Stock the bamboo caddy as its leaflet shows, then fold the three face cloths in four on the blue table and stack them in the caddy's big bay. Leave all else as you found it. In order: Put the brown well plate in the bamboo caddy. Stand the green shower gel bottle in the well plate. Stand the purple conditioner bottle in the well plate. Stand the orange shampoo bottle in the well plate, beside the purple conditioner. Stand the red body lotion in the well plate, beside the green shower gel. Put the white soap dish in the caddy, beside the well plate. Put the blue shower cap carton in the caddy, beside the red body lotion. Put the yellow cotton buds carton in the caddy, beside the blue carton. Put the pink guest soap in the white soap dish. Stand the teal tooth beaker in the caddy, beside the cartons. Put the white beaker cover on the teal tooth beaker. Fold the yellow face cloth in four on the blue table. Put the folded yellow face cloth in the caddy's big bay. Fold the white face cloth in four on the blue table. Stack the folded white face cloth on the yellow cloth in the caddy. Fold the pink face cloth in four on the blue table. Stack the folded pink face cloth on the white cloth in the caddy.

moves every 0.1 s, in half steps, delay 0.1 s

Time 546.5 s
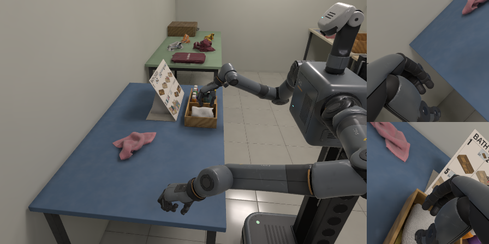C531 R529660559499600500402499519036t516521623i526573625m506573624r487540567e637650566 L492664384492600503593509465033t517478623i526429624m506428624r487460567e596586340

R453498422499514496500 L469498544497506496500e456516517
R455502422500518498500 L467498546499506496500
R459506422498522500500 L469500546499506496500
R461510423498522498500 L471498545497506496500
R461514421500522498500 L473500547497506496500
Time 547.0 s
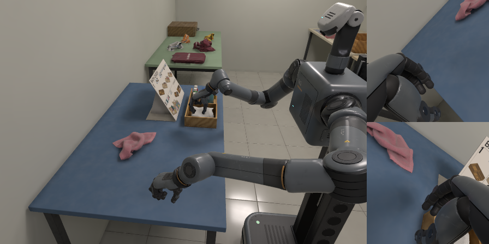C531 R517661538501600499406501535036t516521623i526573625m506573624r487540567e618653560 L483664395496600502592504460033t517478623i526429624m506428624r487460567e585591344

R461518421500524498500 L471500549497504496500
R463520423500524498500 L471502549497504496500
R465520423498522498500 L473502547500504498500
R467520420498522498500 L473502547500504498500
R467520420500522498500 L475502547497504496500
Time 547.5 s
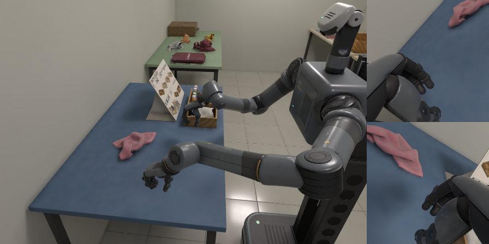C531 R507666517503600498416503555036t516521623i526573625m506573624r487540567e601654546 L476664408500600501590501456033t517478623i526429624m506428624r487460567e574596351

R467522420500524500500 L477504546497504496500
R467522420500526500500 L478504542498504498500
R471520422498524498500e454478441 L480504538498504498500
R474518429498522498500e454468463 L483504533500504498500
R480516438500520500500e455466475 L487504531500502498500
